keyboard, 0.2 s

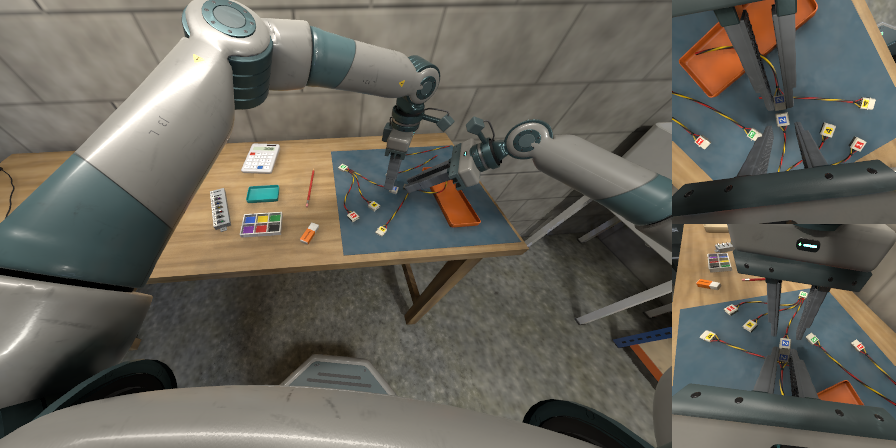R 213 429 480, -65 71 27, 38 0 92, 20. L 160 433 504, 0 100 1, -39 1 -92, 40. Base. Camera 1313, 0 79 62, 100 0 0

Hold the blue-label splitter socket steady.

R> x20
